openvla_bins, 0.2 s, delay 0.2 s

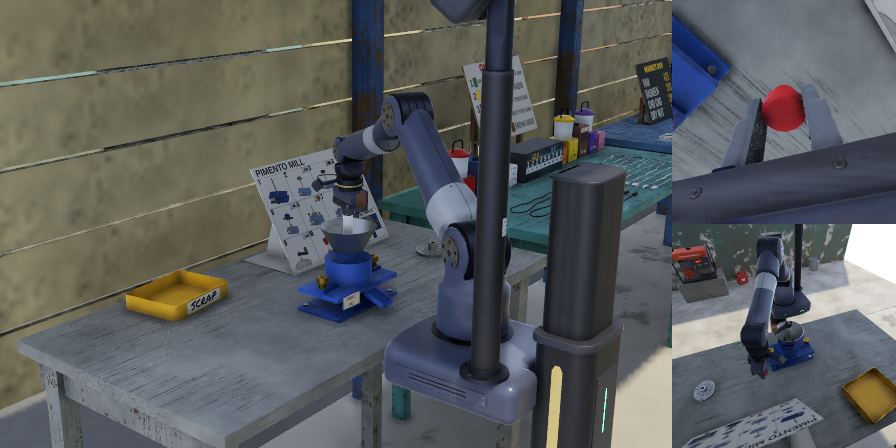R 38 26 2315, 2 96 29, -43 -26 87, 32. Base. Camera 817, -1 -96 -29

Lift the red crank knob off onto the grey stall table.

129 149 138 129 136 132 0 128 128 128
